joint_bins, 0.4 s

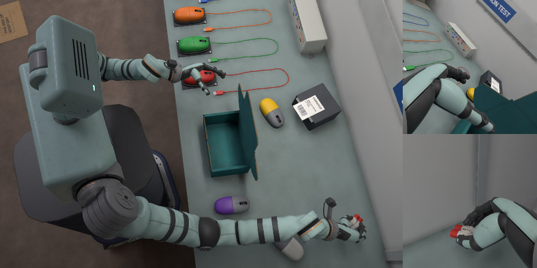R joints 42 25 19 63 15 -49 80, 704 -469 76, 70 25 -67, 42 -90 9, 21, tips 13 21 104, 17 54 105, 3 57 105. L joints 14 19 -28 140 18 -82 146, 447 68 185, 55 -81 -19, -75 -58 30, 81, tips 13 10 103, 18 -89 104, 3 -89 105. Torso joints 232. Base. Camera 224 -419 1182, 12 32 -94, 94 -34 0

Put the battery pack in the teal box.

131 132 129 145 139 103 133 20 128 128 128 128 128 128 128 128 128 128 128 128 128 128 128 128 255 128 128 128 128 128 128 128 128 128 128 128 128 128
